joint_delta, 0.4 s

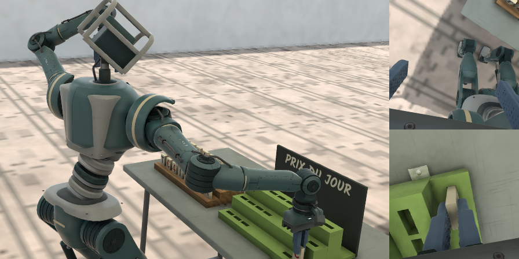R joints 107 117 -111 82 -97 84 -105, 171 -692 70, -1 0 -100, -95 31 1, 11. L joints 156 63 -107 116 136 -115 59, 268 277 434, 1 0 -100, 0 -100 0, 110. Torso joints 385. Base. Camera -1053 -1325 846, 72 62 -31, 66 -75 4

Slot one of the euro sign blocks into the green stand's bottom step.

R499498484496503484500489 B500500500
